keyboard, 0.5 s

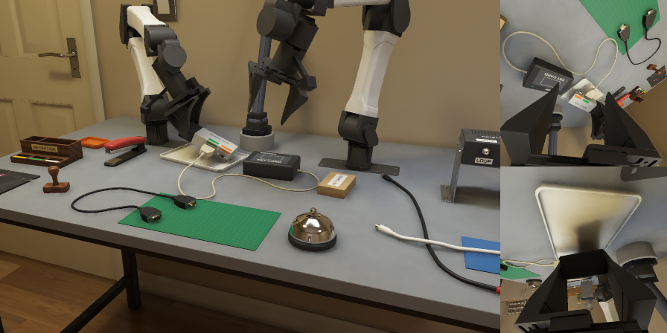R -165 311 1101, 52 84 -16, 27 2 96, 60. L 35 209 878, -41 90 14, -91 -39 -16, 75. Camera 384, 0 35 94, 100 0 0

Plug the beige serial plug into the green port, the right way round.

R> a9 f23 w1 i2 e1 j6 x1
